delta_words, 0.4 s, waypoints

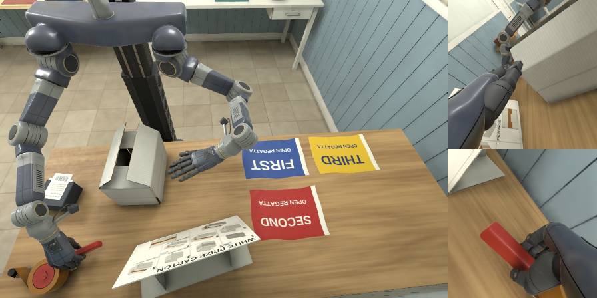R -504 897 106, 1 100 1, 52 0 -85, 16, tips 16 30 124, 22 61 126, 3 60 125, -13 59 121, -27 58 109. L -80 728 376, -28 96 -8, 91 29 29, 30, tips 56 -104 74, 27 -143 97, 4 -153 102, -18 -145 97, -40 -124 84. Base. Camera 1745, 3 84 54, 100 -3 0

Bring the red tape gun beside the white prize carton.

R up 17 away 8 tipaway 1 cw 4 tipright 4 close 15t498536483i498478491m501491496r501497499l502497499 L right 0 open 1t500500500i500500500m500499500r500500499l500500500 B500500500
